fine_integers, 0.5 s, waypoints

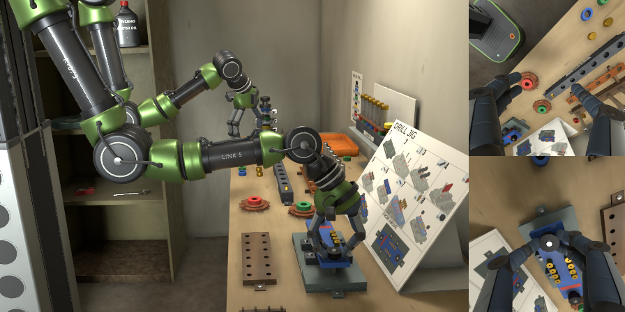R 627 -248 81, 1 0 -100, -95 32 -1, 21, tips 0 -17 144, 12 22 146, -12 20 146. L 482 297 200, 0 0 -100, 77 64 0, 78, tips 0 48 146, 12 -47 147, -12 -47 147. Base. Camera 410 -1038 531, 2 96 -29, 100 -3 -4
62676,-24810,8084,-18317,25445,-77,2096,0,-1699,14442,1151,2218,14587,-1152,1997,14596,48243,29690,20045,13317,28410,1,7817,0,4808,14574,1151,-4726,14660,-1152,-4711,14651,0,0,0

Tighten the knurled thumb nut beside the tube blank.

62518,-24862,8188,-10828,29455,-39,590,0,776,13246,1152,298,13885,-1151,-57,13889,48181,29707,20070,13316,28406,-22,7876,0,4803,14581,1152,-4727,14655,-1151,-4746,14650,-12,-3,-2
